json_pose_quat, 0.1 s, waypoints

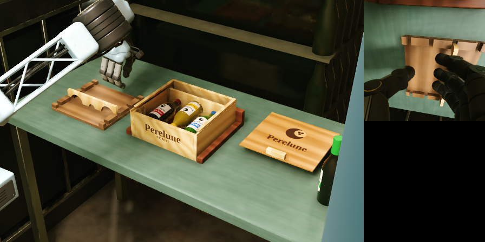R 871 50 1033, 14 12 -98, -99 8 -13, 35, tips 0 -30 176, 30 28 178, 0 28 178, -30 28 178. Base. Camera -516 -1005 1943, 73 42 -54, 49 -87 0
{"arm": {"position": [0.871, 0.050, 1.033], "rotation": [0.091, -0.680, 0.728, -0.005], "gripper": 0.035, "thumb": [0.000, -0.030, 0.176], "index": [0.030, 0.028, 0.178], "middle": [0.000, 0.028, 0.178], "ring": [-0.030, 0.028, 0.178]}, "base": [0.000, 0.000, 0.000]}

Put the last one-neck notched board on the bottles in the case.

{"arm": {"position": [0.844, 0.113, 1.005], "rotation": [0.057, -0.680, 0.730, 0.039], "index": [0.030, 0.027, 0.178], "middle": [0.000, 0.029, 0.178], "ring": [-0.030, 0.027, 0.178]}, "base": [-0.001, 0.000, 0.000]}
